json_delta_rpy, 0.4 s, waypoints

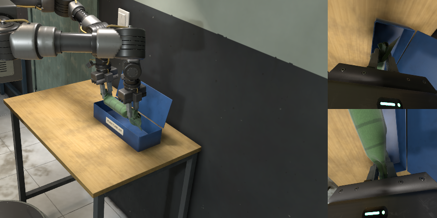R 538 -283 132, 10 1 -100, 99 10 10, 21. L 517 -98 132, 10 -13 -99, 99 9 9, 21. Base. Camera -240 -1473 934, 55 69 -48, 81 -57 10

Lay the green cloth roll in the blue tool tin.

{"right": {"position": {"x": 14.8, "y": 1.8, "z": -54.8}, "rotation": {"roll": 0.4, "pitch": -1.4, "yaw": 0.1}, "grip": 0.11}, "left": {"position": {"x": 15.0, "y": 2.8, "z": -55.0}, "rotation": {"roll": 0.1, "pitch": -1.7, "yaw": -0.1}, "grip": 0.11}, "base": {"forward": -0.1, "left": 0.0, "turn_left": 0.0}}
